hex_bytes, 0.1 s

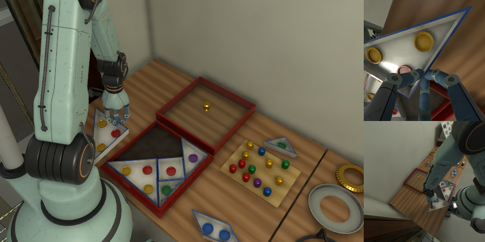R -248 821 730, -9 99 -11, 61 14 78, 0, tips 0 -9 146, 5 4 146, -5 4 146. Base. Camera 920, -1 75 66, 100 1 0

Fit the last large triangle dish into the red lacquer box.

6F486C7F0807852966C13800800800800800800800800800800800800
